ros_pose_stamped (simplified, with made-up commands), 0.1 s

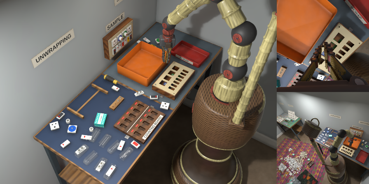R 427 -236 144, 1 1 -100, -95 -30 -1, 8. Base. Camera 248 1228 1474, 16 -64 -75, -97 -24 0
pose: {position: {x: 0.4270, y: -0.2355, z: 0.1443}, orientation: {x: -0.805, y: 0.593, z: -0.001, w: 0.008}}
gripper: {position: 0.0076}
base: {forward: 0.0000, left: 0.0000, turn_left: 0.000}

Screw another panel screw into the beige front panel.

pose: {position: {x: 0.3895, y: -0.2877, z: 0.1372}, orientation: {x: -0.833, y: 0.553, z: -0.001, w: 0.002}}
gripper: {position: 0.0000}
base: {forward: 0.0000, left: -0.0002, turn_left: 0.000}
